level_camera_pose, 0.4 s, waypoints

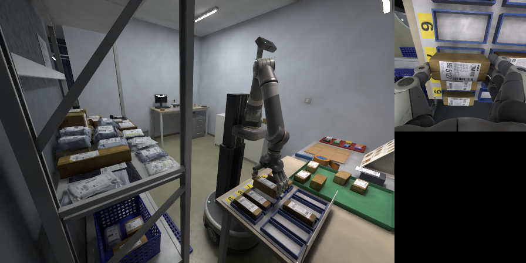R 397 501 659, 1 100 0, 60 0 -80, 121, tips 0 -74 177, 30 70 178, 0 70 178, -30 70 178. Base. Camera 1434, 1 31 95, 100 -3 0
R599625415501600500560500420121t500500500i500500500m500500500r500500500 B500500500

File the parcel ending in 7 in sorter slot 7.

R599628415500600500560500420106t500516502i500491501m500491501r500491501
